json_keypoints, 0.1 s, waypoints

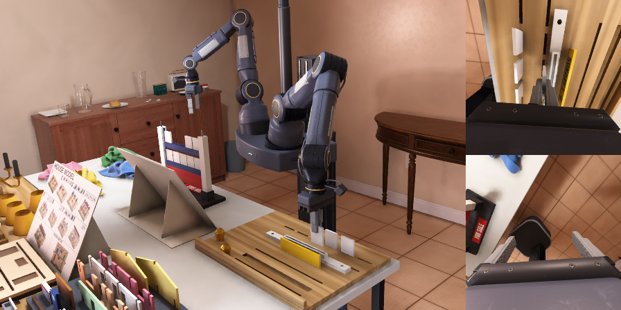R 269 -410 298, 0 0 -100, -52 -85 0, 110. L 216 657 100, 0 0 -100, 95 31 0, 5. Base. Camera 865 1778 737, -32 -90 -29, -93 35 -7
{"right": {"points": [268.8, -409.8, 417.9, 303.0, -354.7, 297.8, 234.7, -465.4, 298.0]}, "left": {"points": [215.8, 657.7, 219.6, 227.8, 661.2, 99.6, 204.3, 653.7, 99.6]}, "base": [0.0, 0.0, 0.000]}

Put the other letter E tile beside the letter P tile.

{"right": {"points": [268.8, -410.6, 417.7, 303.1, -355.3, 297.7, 234.8, -465.9, 297.6]}, "left": {"points": [234.1, 614.9, 270.6, 243.9, 617.6, 150.6, 224.8, 611.7, 150.6]}, "base": [-0.2, 0.0, 0.001]}
